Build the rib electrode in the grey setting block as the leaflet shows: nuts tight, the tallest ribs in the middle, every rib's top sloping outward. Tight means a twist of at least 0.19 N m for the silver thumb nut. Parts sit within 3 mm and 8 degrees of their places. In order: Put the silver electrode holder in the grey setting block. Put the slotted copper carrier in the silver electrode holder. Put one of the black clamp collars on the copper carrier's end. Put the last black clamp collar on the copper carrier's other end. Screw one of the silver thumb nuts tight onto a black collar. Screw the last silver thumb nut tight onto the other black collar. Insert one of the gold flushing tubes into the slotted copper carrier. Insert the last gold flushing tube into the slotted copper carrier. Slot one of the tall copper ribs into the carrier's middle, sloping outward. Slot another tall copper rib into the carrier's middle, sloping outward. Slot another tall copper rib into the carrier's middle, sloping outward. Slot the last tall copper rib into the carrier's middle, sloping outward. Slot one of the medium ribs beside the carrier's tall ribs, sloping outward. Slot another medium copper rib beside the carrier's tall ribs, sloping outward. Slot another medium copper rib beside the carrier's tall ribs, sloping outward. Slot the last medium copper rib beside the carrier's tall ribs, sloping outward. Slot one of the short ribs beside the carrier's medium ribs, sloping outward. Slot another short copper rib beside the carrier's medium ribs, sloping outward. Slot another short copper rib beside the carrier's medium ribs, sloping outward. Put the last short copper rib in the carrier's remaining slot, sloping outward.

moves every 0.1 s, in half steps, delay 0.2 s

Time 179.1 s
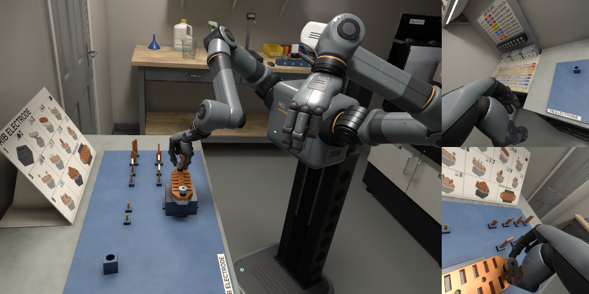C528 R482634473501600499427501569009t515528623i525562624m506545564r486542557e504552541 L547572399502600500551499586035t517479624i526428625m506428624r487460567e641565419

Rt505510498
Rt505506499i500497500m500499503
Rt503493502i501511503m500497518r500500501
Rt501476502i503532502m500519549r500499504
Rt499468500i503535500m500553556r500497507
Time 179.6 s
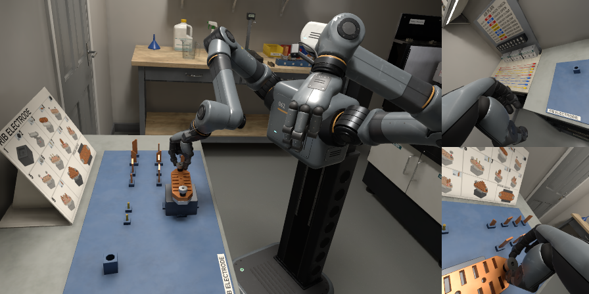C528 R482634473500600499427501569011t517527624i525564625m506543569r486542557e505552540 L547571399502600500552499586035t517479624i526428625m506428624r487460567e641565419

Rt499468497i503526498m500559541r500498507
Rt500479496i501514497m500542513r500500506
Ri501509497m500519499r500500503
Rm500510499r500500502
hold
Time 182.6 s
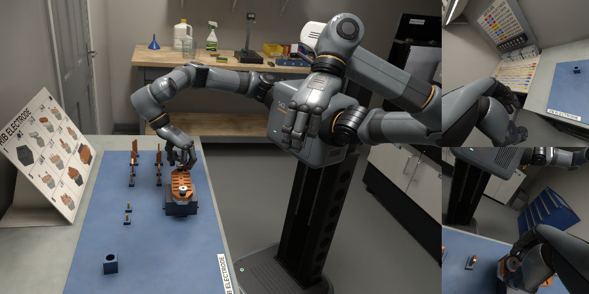C528 R482634472501600498600499495032t517523624i526571625m506571625r487540567e485586552 L547572399502600500551499586035t517479624i526428625m506428624r487460567e641565419

hold
hold
hold
hold
Rt500504500i500497500m500496500
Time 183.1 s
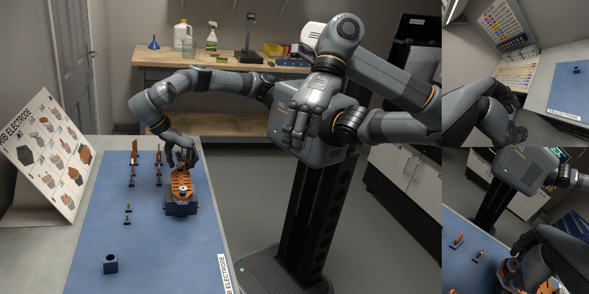C528 R482633472500600500599500511032t517523624i526571625m506571625r487540567e487586547 L547571400502600500552499586035t517479624i526428625m506428624r487460567e641565419

R502500501500502500500t500506500i500495500m500495500
R501500503500504500500m500495500
R499500502500504500500t500505500i500495500m500495500
R500500500500504500500t500505500i500495500m500495500
R501500498500504500500t500500499i500495500m500495500
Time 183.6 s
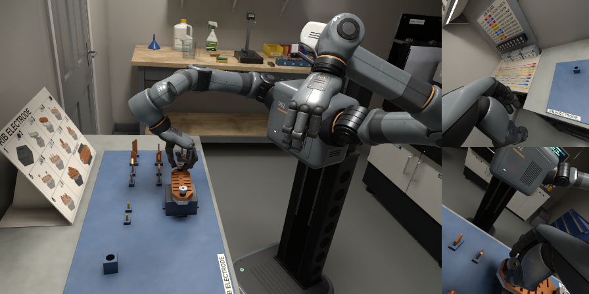C528 R482633472500600500600500509020t517529624i525565625m506564625r487540567e487586548 L547571399502600500552499586035t517479624i526428625m506428624r487460567e641565419

R500500500500504500500t500505498i500498499m500498499
R500500500500508500500t501516495i499493498m500494497r500500498
R498500499500526500500t502526491i499489496m500490495r500500497
R500500500500544500500t503528490i499487496m500488495e489490542
R500498500500554500500i499486495r500500497
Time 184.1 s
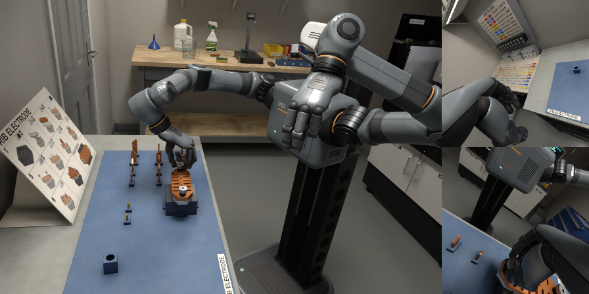C528 R482634471500600500600500499016t516531623i525564625m506562624r487540565e486586550 L547572399502600500552499586035t517479624i526428625m506428624r487460567e641565419

R500498500500556500500t504523492i499488496m500489495r500500497
R500498500500556500500t504518494i499490497m500491496r500500497
R500498500500556500500r500500497e497482557
R500498500499556502500r500500497
R500498500499556502500
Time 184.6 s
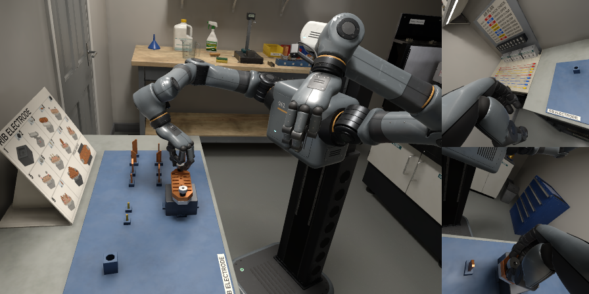C528 R482633472500600501584500445016t516531623i525564625m506562624r487540560e484582565 L547572399502600500552499586035t517479624i526428625m506428624r487460567e641565419

R500498500498556499500r500501498e506474548
R501498498498554499500t504521493i499489497m500490496r500501498
R501498498500548500500t505524491i499488496m500489495
R500498500500542500500t506527490i499486495m500488494r500501499
R498500499500540500500
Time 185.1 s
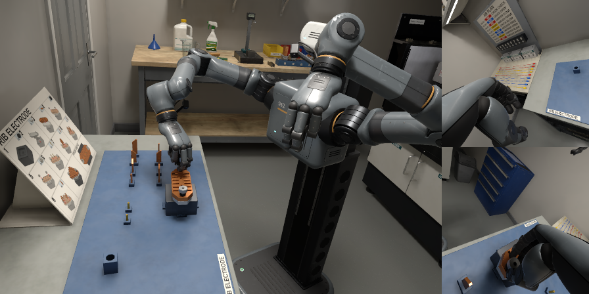C528 R482633472501600501552500414016t515531623i525563625m506562624r487541557e485576577 L547571399502600500552499586035t517479624i526428625m506428624r487460567e641565419

R498498499499540502500r500501499
R498498499499540502500i499487496m500488495e513470518
R500498500500538500500
R500498500500528500500
R503498499500518500500
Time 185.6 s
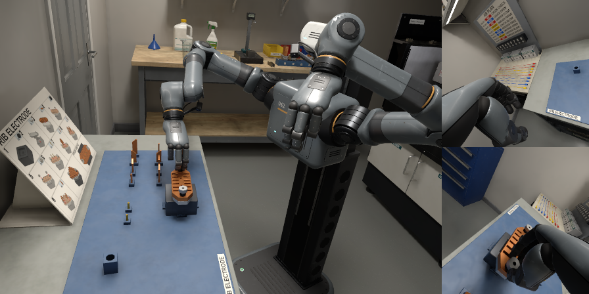C528 R482633472501600500518500402015t514531623i525564625m506561624r486543556e488570582 L547572399502600500552499586035t517479624i526428625m506428624r487460567e641565419

R503500499500516500500t509527490i499486495m500491496
R501500498500514500500
R500500500500498500500
hold
Rt511527489
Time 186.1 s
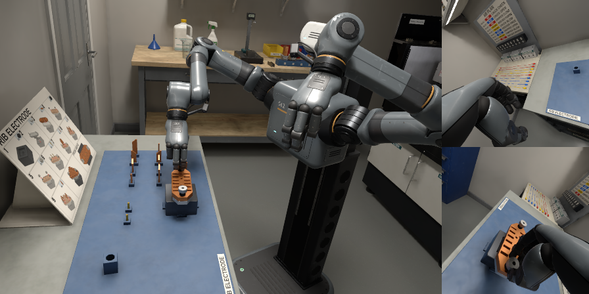C528 R482633472501600500508500400014t514531623i525564625m506560623r486543556e489568583 L547571399502600500552499586035t517479624i526428625m506428624r487460567e641565419

hold
hold
R504500497500514500500
R504498497500526500500
R504498497500532500500i499485495m500493497
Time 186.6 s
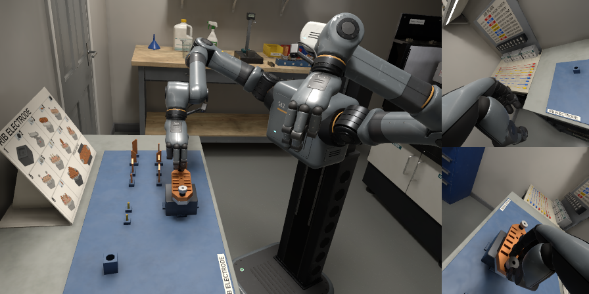C528 R482634472501600500506500400014t515531623i525564625m506559623r486543556e489568583 L547572399502600500552499586035t517479624i526428625m506428624r487460567e641565419

R504498497500534500500
R504498497500534500500e508482502
R504498497499532502500
R504498497499520502500
R502498496
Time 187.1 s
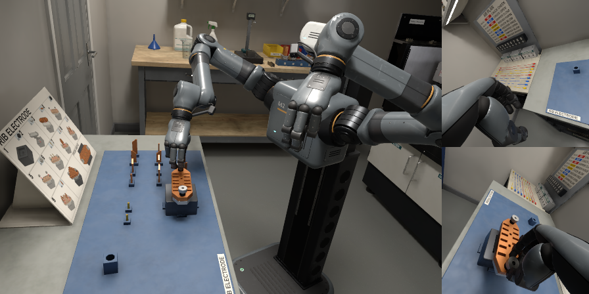C528 R482634472501600500478500403015t515531623i525564625m506560624r486543556e491564584 L547571400502600500552499586035t517479624i526428625m506428624r487460567e641565419

hold
R500498496500502500500
hold
hold
R499498497500514500500
R499498497500526500500
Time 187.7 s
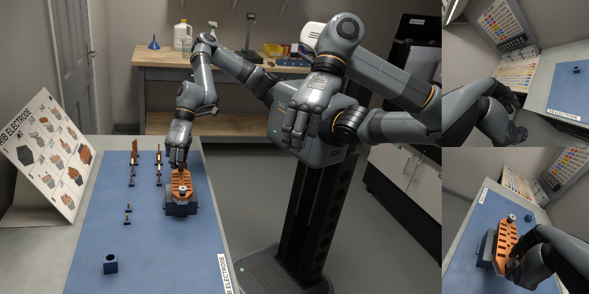C528 R482633472500600500475500403015t518531623i525563625m506561624r486543556e491564584 L547571400502600500552499586035t517479624i526428625m506428624r487460567e641565419

R500498496500532500500
R499498497500534500500e501492489
R499498497500536500500
R497498496499534502500
R497498496499522502500
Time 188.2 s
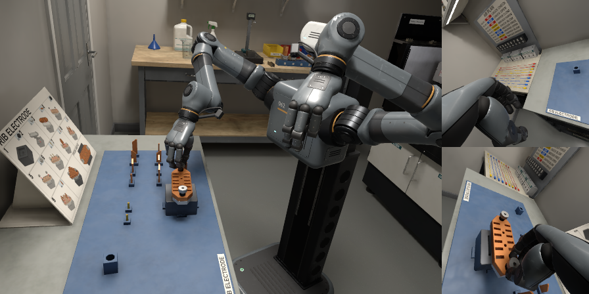C528 R483633472501600500450501413015t517531623i525563624m506562624r486543556e491563582 L547571399502600500552499586035t517479624i526428625m506428624r487460567e641565419

hold
hold
R498500499500500500500
hold
hold
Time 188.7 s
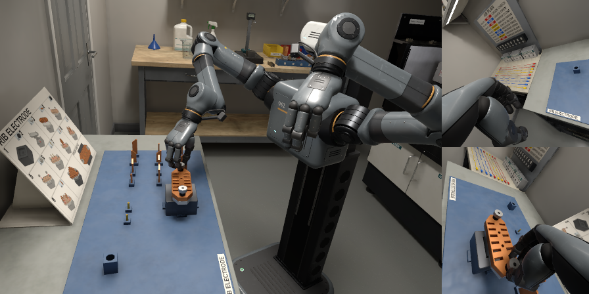C528 R483634472500600500443500418016t516530623i525563624m506562624r486543556e491563581 L547571399502600500552499586035t517479624i526428625m506428624r487460567e641565419

R498500499
R500500500500500500500
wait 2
Rt510527489m500489495
Rt510526491i499487495m500489496
Rt505513496i499494498m500495498
Rt499500500i500501500m500500501
Rt500499500m500501500
Rt500499500i500502500m500502500
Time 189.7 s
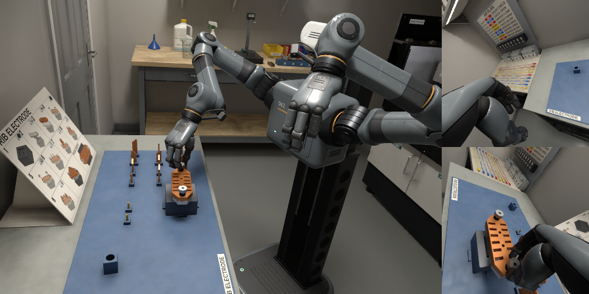C528 R483634472500600500444500417017t516530623i525563625m506563625r486543556e491563581 L547572399502600500552499586035t517479624i526428625m506428624r487460567e641565419

Rt501499500i500502500m500502500
Rt501498500i500503500m500504500
Rt501492500i501508500m500508500r500499504
Rt501493500i501506500m500506500r500498506
Rt501496500m500504500r500497507
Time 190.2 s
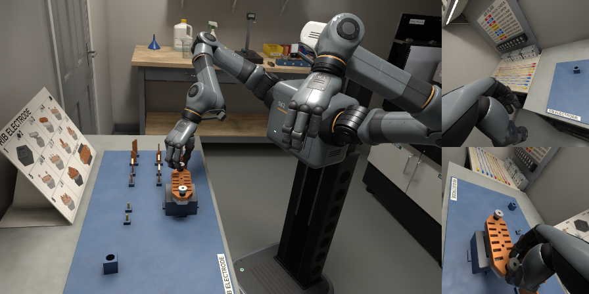C528 R483634472500600500443500417030t516524624i526570625m506570625r487542558e491563581 L547572399502600500552499586035t517479624i526428625m506428624r487460567e641565419

Rr500499506
R498494499500502500500r500500504
R498482499500504500500
R498474499r500500502
R500470500r500500501
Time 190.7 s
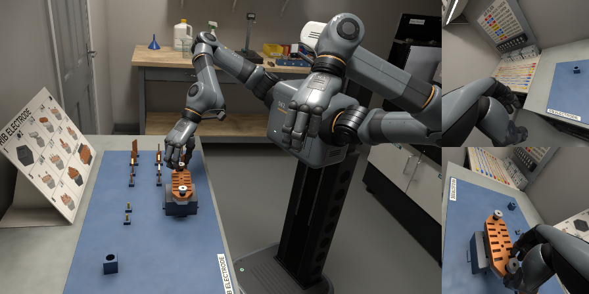C528 R482632472500600500442500418034t517521624i526572625m506572625r487540566e491562581 L547572399502600500552499586035t517479624i526428625m506428624r487460567e641565419

R500476500
hold
hold
R500500500
Rt500499500i500502500m500499499
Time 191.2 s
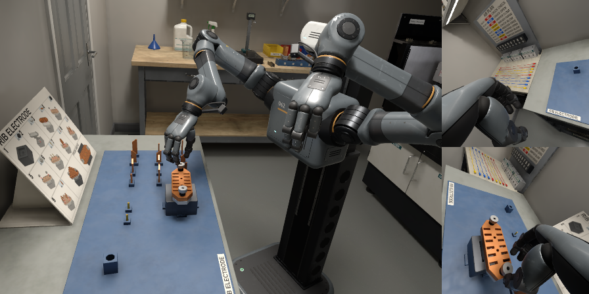C528 R482627471500600500442500419034t517521624i526572625m506572625r487540567e492561582 L547572399502600500552499586035t517479624i526428625m506428624r487460567e641565419

Rt500491501i501511502m500489493
Rt500479501i502519502m500479478
Rt501474500i503527500m500475461
Rt501475497m500484461
Rt500484497i501514497
Rm500499490
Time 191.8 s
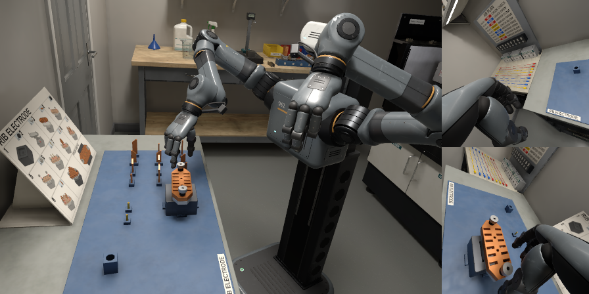C528 R482627471500600500442500419060t517496624i528599625m506545587r487540567e492561582 L547572399502600500552499586035t517479624i526428625m506428624r487460567e641565419

Rm500500496
hold
Ri500499500
R496490498t500505502i499494502
R493474496t500511501i499489501
R483470489i499485501
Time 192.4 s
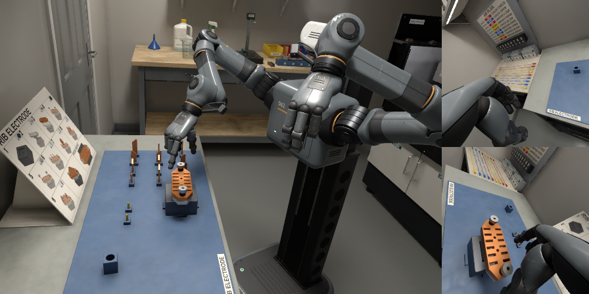C528 R482626471500600500442500419067t517490623i529602625m506544575r487540567e492560582 L547572399502600500552499586035t517479624i526428625m506428624r487460567e641565419

R475480480t500511500
R468494474t500512500i499490499
R464504474500498500500t500514501i499489500e496500473
R464512474t500513500i499488500
R464514474t500511500i499488500
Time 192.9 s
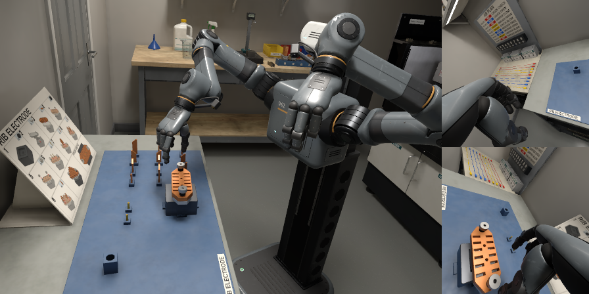C528 R474623465501600500443500418038t517509624i527582625m506544575r487540567e492560577 L547572399502600500552499586035t517479624i526428625m506428624r487460567e641565419

R466518475500498500500t500509500i499488500
R466516475t500508500i499488500
R464518474t500507500i499489500
R464516474t500509500i500494500
R466516475499498502500t500504500i500498500
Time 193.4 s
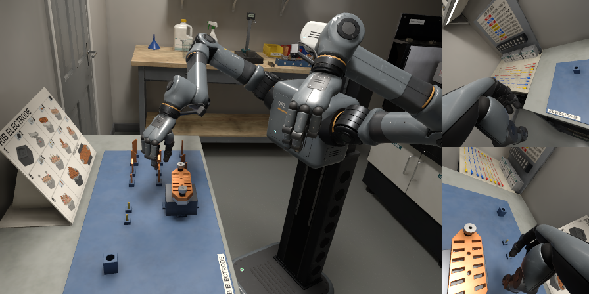C528 R466627459501600500444501417017t517521624i525566625m506544575r487540567e489564569 L547572399502600500552499586035t517479624i526428625m506428624r487460567e641565419

R466516475t500507498i499491497m500500499r500500499e498512470
R464518474t500501500i500499500r500500501e499512468
R464518474t500504500r500500501
R466518475500498500500r500500501
R466518475t500504499i500496499r500500499
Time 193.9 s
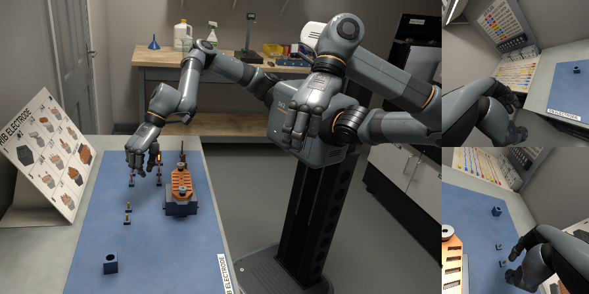C528 R456632452501600500444500417008t517528623i525561625m506544574r487540567e488568560 L547571399502600500552499586035t517479624i526428625m506428624r487460567e641565419

R469522477t501510497i499489496m500500498r500500497
R475526480t500501500i500501500m500500501r500500499
R481532485r500500501
R485534490
R489536494
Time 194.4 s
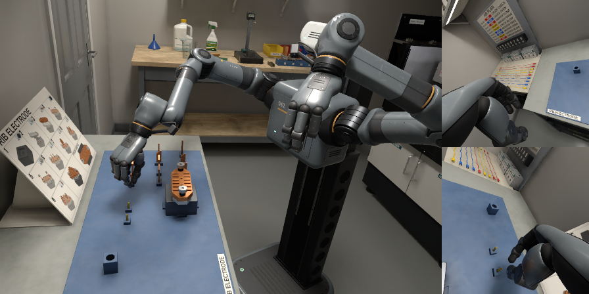C528 R448639446501600500445501416002t517533623i525559624m506544575r487540566e488575552 L547572399502600500552499586035t517479624i526428625m506428624r487460567e641565419

R493534496498498499500e498514490
R497536496t500499500
R496534498499500502500
R498524499
R500510500
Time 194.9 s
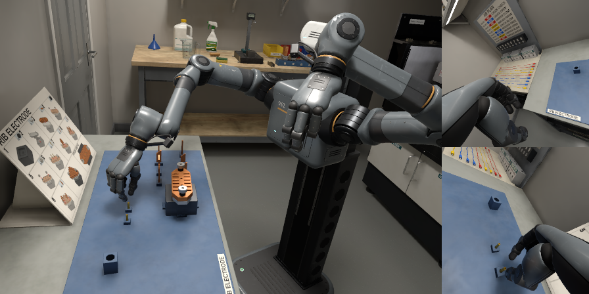C528 R446649445501600500446500416005t517531623i525562625m506544575r487540567e487579550 L547572399502600500552499586035t517479624i526428625m506428624r487460567e641565419

hold
hold
hold
hold
R502518501
R502532501
